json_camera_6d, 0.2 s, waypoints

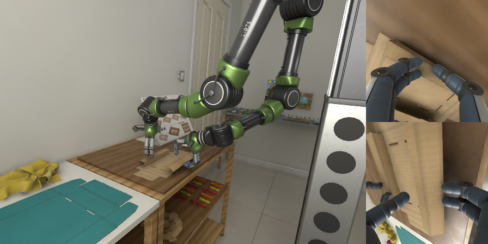R -10 170 930, -52 73 44, 69 66 -28, 47, tips 0 -35 131, 12 29 131, -12 29 131. L -153 144 972, -7 97 22, 1 -22 97, 16, tips 0 17 145, 12 -16 146, -12 -16 147. Base. Camera 1195, 6 -97 -22
{"right": {"position": [-0.010, 0.170, 0.930], "rotation": [0.500, -0.161, 0.851, 0.695, 0.661, -0.283], "gripper": 0.047, "thumb": [0.000, -0.035, 0.131], "index": [0.012, 0.029, 0.131], "middle": [-0.012, 0.029, 0.131]}, "left": {"position": [-0.153, 0.144, 0.972], "rotation": [-0.997, -0.072, -0.002, 0.014, -0.222, 0.975], "gripper": 0.016, "thumb": [0.000, 0.017, 0.145], "index": [0.012, -0.016, 0.146], "middle": [-0.012, -0.016, 0.147]}, "base": [0.000, 0.000, 0.000]}

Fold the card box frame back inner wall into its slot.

{"right": {"position": [-0.013, 0.173, 0.932], "rotation": [0.505, -0.158, 0.849, 0.688, 0.667, -0.285], "gripper": 0.055, "thumb": [0.000, -0.035, 0.131], "index": [0.012, 0.038, 0.135], "middle": [-0.012, 0.037, 0.136]}, "left": {"position": [-0.148, 0.156, 0.971], "rotation": [-0.998, -0.059, 0.005, 0.018, -0.219, 0.976], "gripper": 0.022, "thumb": [0.000, 0.018, 0.145], "index": [0.012, -0.015, 0.146], "middle": [-0.012, -0.030, 0.151]}, "base": [0.000, 0.000, 0.000]}
